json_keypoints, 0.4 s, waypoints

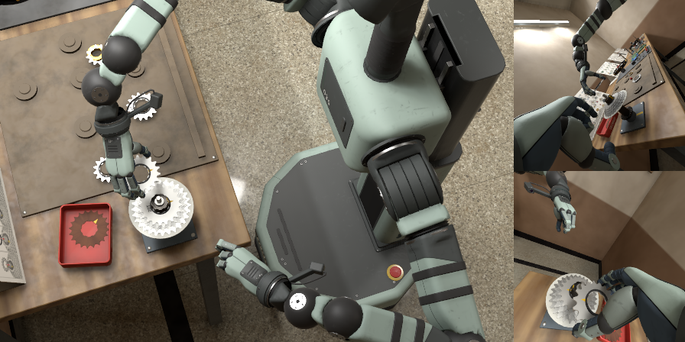R 518 1 1034, -31 11 -94, 43 90 -4, 70, tips 12 -2 104, 17 81 105, 3 80 105, -11 76 102. L 406 208 1000, 27 -39 -88, -50 73 -48, 31, tips 13 -9 91, 13 -69 91, 5 -37 62, -8 -34 56. Base. Camera 506 592 2453, -13 -35 -93, -95 31 1
{"right": {"points": [555.6, -12.1, 1147.4, 499.0, -39.5, 1035.7, 537.7, 41.7, 1032.4], "thumb": [12.3, -2.3, 104.4], "index": [17.4, 80.6, 105.1], "middle": [3.5, 80.1, 105.1], "ring": [-10.6, 76.0, 102.3]}, "left": {"points": [373.5, 255.3, 1105.2, 393.0, 226.6, 987.5, 418.3, 189.6, 1011.7], "thumb": [12.5, -9.2, 90.9], "index": [12.9, -68.8, 91.2], "middle": [4.8, -36.7, 62.2], "ring": [-8.5, -33.9, 55.6]}, "base": [0.0, 0.0, 0.000]}

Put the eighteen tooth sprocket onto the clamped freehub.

{"right": {"points": [540.9, 41.2, 1137.2, 495.3, 6.3, 1025.2, 506.4, 81.2, 1023.0], "thumb": [12.0, 3.1, 104.9], "index": [17.3, 77.7, 106.3], "middle": [3.6, 78.9, 104.8], "ring": [-10.4, 75.7, 102.2]}, "left": {"points": [372.5, 254.9, 1105.4, 392.1, 226.4, 987.8, 417.2, 189.6, 1011.7], "thumb": [12.5, -9.1, 90.8], "index": [12.7, -68.3, 90.6], "middle": [4.8, -36.7, 62.3], "ring": [-8.5, -33.3, 56.0]}, "base": [0.2, 0.0, 0.000]}
